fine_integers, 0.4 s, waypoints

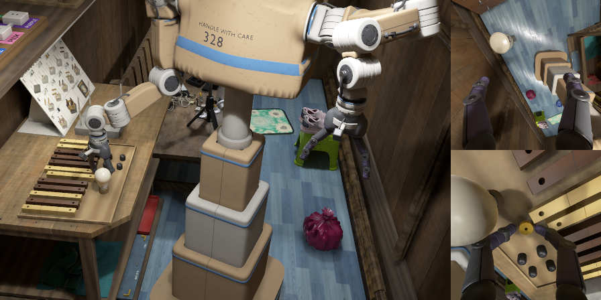R 250 -397 29, 0 0 -100, -17 -99 0, 32, tips 0 -25 146, 0 24 147. L 400 394 467, 0 0 -100, 0 -100 0, 126, tips 0 75 146, 0 -74 147. Base. Camera 1339 476 1113, -77 -29 -57, -40 91 7
25011,-39706,2926,31292,-2709,-21,3164,0,-2462,14577,0,2362,14663,40029,39438,46663,31401,0,-32,12610,0,7456,14602,0,-7404,14656,0,0,0

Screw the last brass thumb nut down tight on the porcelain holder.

25073,-39660,2872,31267,-2705,21,2219,0,-2062,14577,0,1862,14663,39981,39439,46681,31411,1,-44,12610,0,7456,14602,0,-7404,14656,-10,-3,0
